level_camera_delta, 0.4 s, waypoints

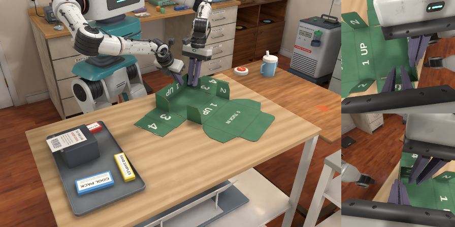R 36 645 1284, 35 82 46, 81 -1 -59, 3. L 93 640 1267, -12 98 -17, -80 0 60, 17. Base. Camera 695, -1 54 84, 100 1 0

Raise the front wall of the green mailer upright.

R499505502501500501497 L559440489513500491561
